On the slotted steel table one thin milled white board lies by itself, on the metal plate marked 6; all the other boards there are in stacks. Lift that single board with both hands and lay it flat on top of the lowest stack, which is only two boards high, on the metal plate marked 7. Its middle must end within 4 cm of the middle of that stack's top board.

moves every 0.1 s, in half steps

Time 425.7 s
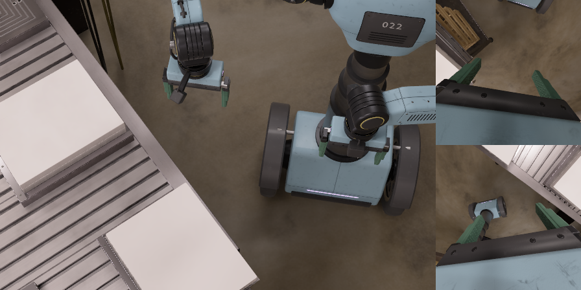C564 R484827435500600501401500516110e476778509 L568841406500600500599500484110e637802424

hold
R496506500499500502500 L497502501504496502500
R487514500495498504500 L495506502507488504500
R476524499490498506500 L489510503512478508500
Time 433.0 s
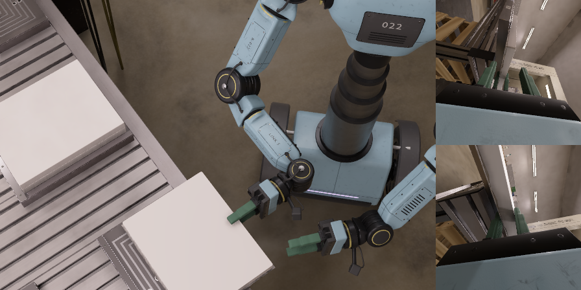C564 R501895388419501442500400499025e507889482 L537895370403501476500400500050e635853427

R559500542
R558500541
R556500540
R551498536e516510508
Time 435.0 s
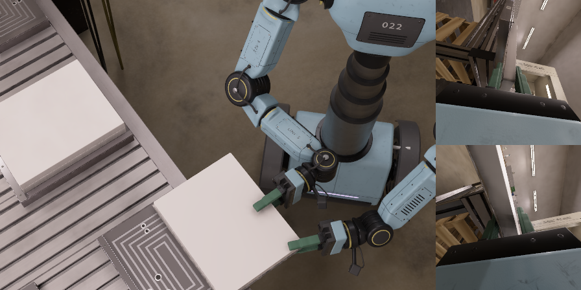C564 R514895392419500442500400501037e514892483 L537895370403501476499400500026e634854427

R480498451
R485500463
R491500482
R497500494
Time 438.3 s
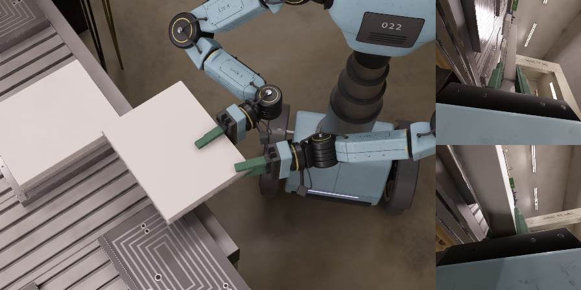C564 R479873428419503441497400499025e474871516 L503872413403503476497400501026e627845427

R440494577e446400565 L452500570
R451508565 L461512558
R462520548 L471526543502500505500
R474528532 L484532526
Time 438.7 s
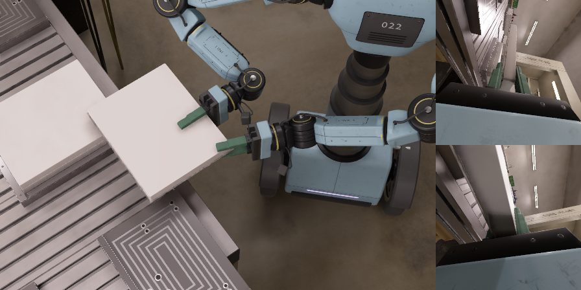C564 R469876442419503441497400500025e466853527 L493875426403503476497400501026e616848434

R483526520 L493530517
R490522511 L501528507
R495518506 L504522502
R496512503 L507514499
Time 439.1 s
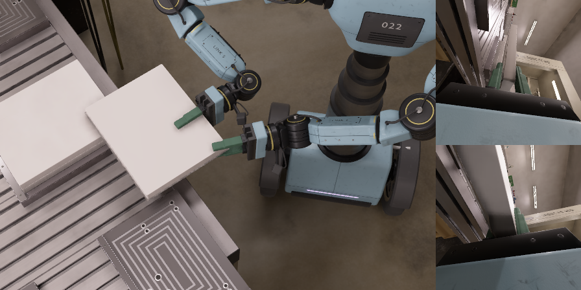C564 R467881444419501441500400500025e466853529 L491881428403500476499400501026e614854438

L505506498
R496504503
hold
R496504503 L505502498
R496508503 L505506498
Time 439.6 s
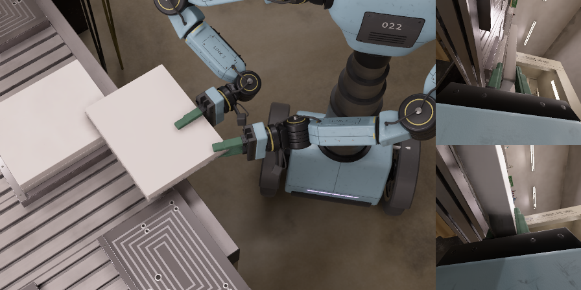C564 R467882444419500441500400499025e466853529 L491882429403500476500400500026e614855439

R496512503 L505510498500500500535
R495512502
hold
R497506501 L499504502
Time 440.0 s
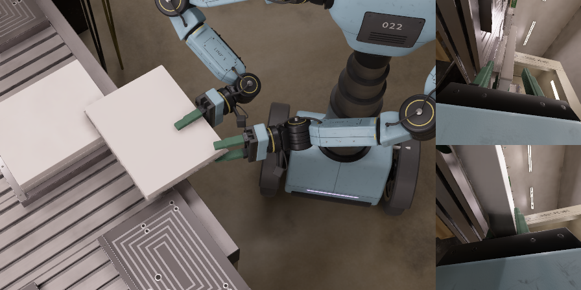C564 R467883444419498441503400500025e467855529 L492883428403500476500400501061e614856439

R496506503
R486506506
R471506512 L502502501
R453506521 L513502500
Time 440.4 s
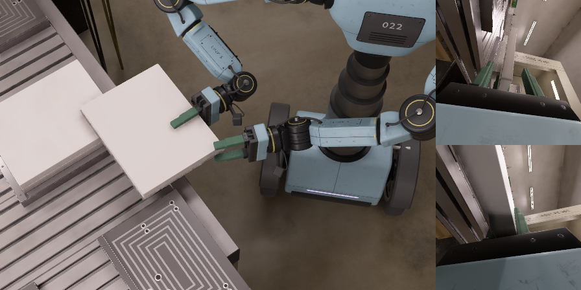C564 R463882446420497441503400500025e466852529 L492883428403500476500400500061e614856439

R441508528 L530502500
R430508531 L549500501e543490468
R423510535 L563500501e556486461
R420512537 L572500501e565490462
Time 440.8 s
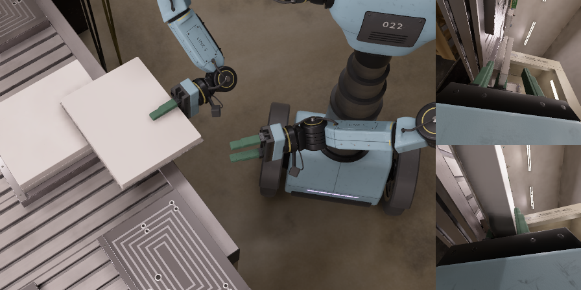C564 R449882452420496440503400502026e462834528 L504883429403500476500400500061e623854433

R421514540 L574504500e568494465
R424514542504502493500 L572502499
R430516543 L565502500
R436518546 L549500501
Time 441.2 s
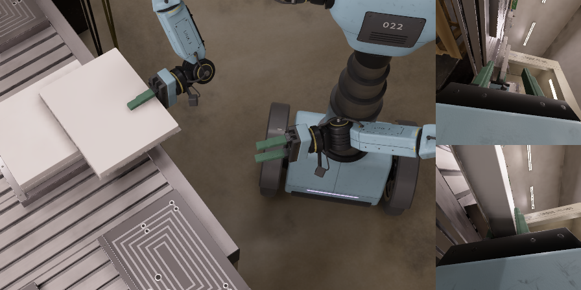C564 R435881459420497440503400501026e461819522 L520883429403500476500400500061e637853426

R442520547 L531500500
R446520548 L513500500501500498500
R450522548
R458522541 L497502501
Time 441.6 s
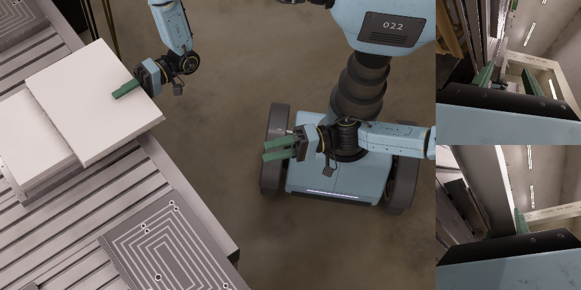C564 R425881467420496440503400502025e461812520 L523883429403501476499400500061e642853425

R469522534 L497502501
R482522522
R490522515
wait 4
L493504501
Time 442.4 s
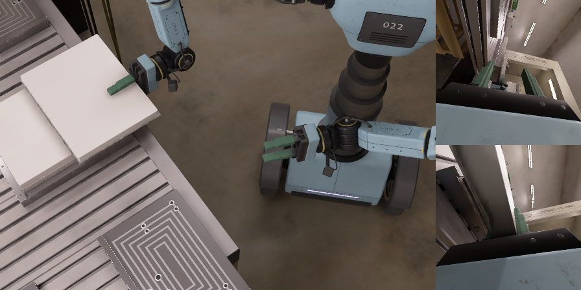C564 R423881469420497440503400501025e462811520 L523883429403501476499400500061e642853425

hold
hold
L496502500
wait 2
R494516512
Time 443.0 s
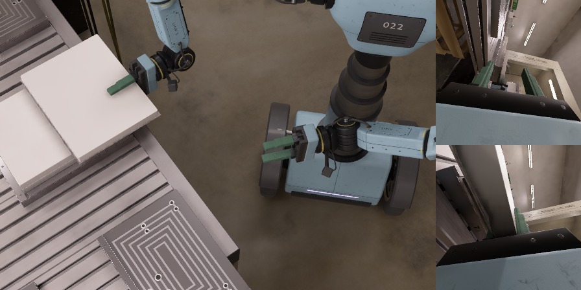C564 R423881469420497440503400501025e462811520 L523883429403501476499400500061e641853425

R494504512501504494519
R494502511501504494500
hold
hold
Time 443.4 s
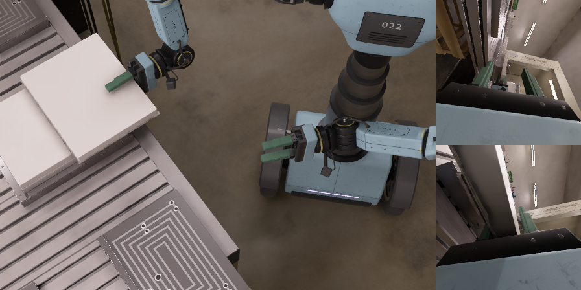C564 R422881471419500441500400500044e462808519 L522883429403501476499400500061e641853425

L500500500
R506500510500500500500
R518500525
R534500543
